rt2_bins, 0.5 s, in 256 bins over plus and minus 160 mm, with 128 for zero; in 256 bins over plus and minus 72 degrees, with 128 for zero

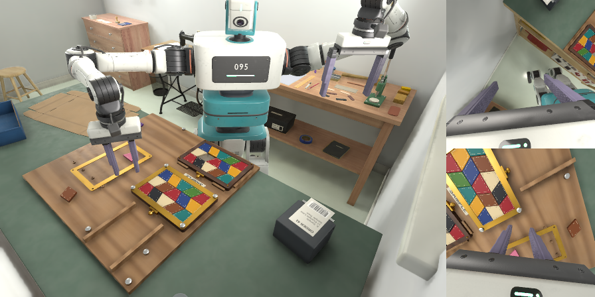R 434 -372 65, 0 0 -100, 20 -98 0, 47. L 329 299 261, 0 0 -100, 0 -100 0, 128. Base. Camera 1039 -131 602, -79 7 -61, 7 100 2

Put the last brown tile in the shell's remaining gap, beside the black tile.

0 157 33 127 128 128 92 161 128 128 128 128 128 128 0 128 128 128
